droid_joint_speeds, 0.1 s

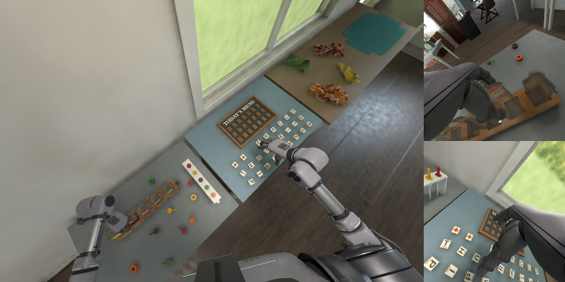R joints -27 41 131 35 -58 1, 350 -330 1092, 0 0 -100, 91 42 0, 96, tips 15 -12 123, 26 105 124, 5 106 125, -16 106 122, -40 102 103. L joints -17 35 94 49 -105 -144, 189 468 934, 3 11 -99, 85 52 9, 48, tips 16 -13 124, 23 -76 125, 5 -76 125, -12 -43 56, -28 -41 50. Torso joints 702. Base. Camera 215 -11 1789, 36 -7 -93, -20 -98 0

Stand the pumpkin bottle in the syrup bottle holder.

[-0.01, 0.02, 0.00, 0.00, 0.01, 0.01, 0.00, 0.000, 0.000, 0.000, 0.000, 0.000, 0.000, 0.000, 0.000, 0.000, 0.000, 0.000, 0.000, 0.000, 0.000, 0.000, 0.00, -0.01, 0.00, 0.00, 0.00, 0.00, 0.65, 0.000, 0.000, 0.000, 0.000, 0.000, 0.000, 0.000, 0.000, 0.000, 0.000, 0.000, 0.000, 0.000, 0.000, 0.000, 0.000, 0.000, 0.000, 0.00]
